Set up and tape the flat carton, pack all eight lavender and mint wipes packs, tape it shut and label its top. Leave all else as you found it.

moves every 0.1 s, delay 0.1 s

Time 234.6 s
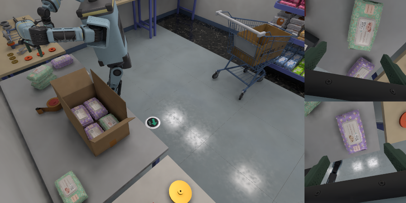C547 R275717636495600500439497579110e309636701 L266711564495600499410496544110e326642515

R501559496500502495500e490534485 L479549503501500496500e486533527
R500552497500501497500e494530487 L485545502501500498500e491529521
R500545498e496526489 L492541501e495525515
R501542499e497525491 L497538500e497522510
R500540500e498524491 L499522500
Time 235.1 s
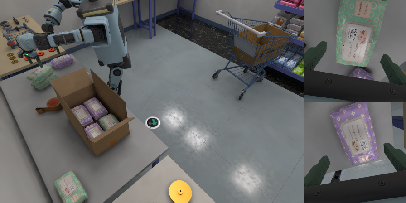C547 R275743634500600500441500581110e306652694 L259733564500600500410500544110e322657526

R500537500
R500522500
R500508500
hold
hold
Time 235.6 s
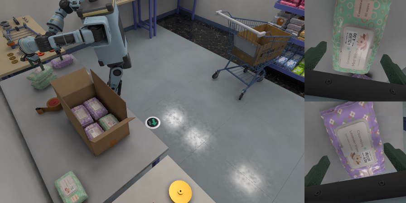C547 R275756634500600500441500580110e306659692 L259737565500600500410499544110e322658526

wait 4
L499499500
hold
hold
hold
R500498500 L500498500
R499497500e495499503 L500497500e497500494
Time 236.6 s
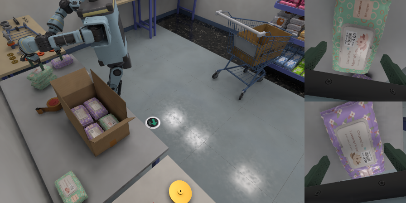C547 R275755634500600500441500580110e306659692 L258736565500600500410499544110e322658526

Re491501506 Le494502488
R501501500e489506509 Le491505485
Re489505510 Le492504484
R499497500e490506509 L499497500e492506486
R500500500e492507508 Le493507489
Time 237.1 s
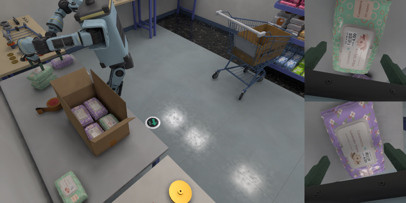C547 R275755634500600500441500580110e301662696 L258736565500600500410500544110e318661519

R500500500e494507506 L500499500e495506492
R500500500e496505503 L500500500e497504496
R500500500 L500501500e498503499
L500500500
hold
